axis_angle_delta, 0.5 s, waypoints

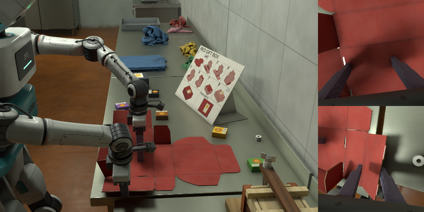R 484 -296 54, 1 42 -91, -2 -91 -42, 45. L 534 -9 15, 1 0 -100, -1 -100 0, 102. Base. Camera 541 -1266 750, 5 92 -40, 100 -6 -1

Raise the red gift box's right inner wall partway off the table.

right position: 0.4 5.9 6.1; rotation: -1.00 0.05 0.07 3.2; gripper: 4.4
left position: -0.4 -0.4 -2.3; rotation: -0.27 0.96 -0.06 0.5
base: 0.0 0.0 0.0
